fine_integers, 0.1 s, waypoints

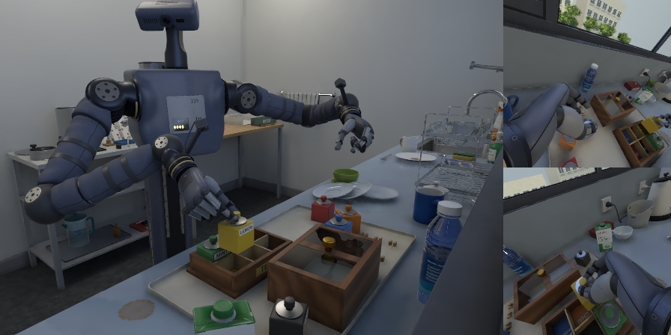R 550 -86 155, 44 63 -64, 82 -58 0, 6, tips 15 32 124, 16 59 125, 6 45 63, -10 43 56, -22 42 51. L 499 302 245, 17 -80 -58, -98 -21 0, 18, tips 15 -24 125, 15 -70 126, 6 -43 74, -10 -40 66, -21 -39 60. Base. Camera 1123 -412 431, -81 53 -26, 54 84 0
55000,-8618,15520,-22579,-11670,-10517,554,1545,3173,12427,1598,5940,12520,625,4514,6319,-1049,4257,5577,-2212,4208,5091,49940,30175,24502,18430,-14888,9493,1799,1522,-2356,12476,1520,-6983,12564,644,-4328,7442,-978,-4030,6575,-2146,-3881,5963,0,0,0

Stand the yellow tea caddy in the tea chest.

55622,-9498,13120,-22980,-11317,-10690,0,1613,4268,12124,1756,4901,12161,621,4513,6305,-1069,4276,5541,-2170,4212,5103,49954,30214,24619,18457,-14912,9468,1806,1537,-2365,12477,1507,-6951,12558,662,-4329,7353,-984,-4044,6543,-2090,-3890,5897,2,0,5
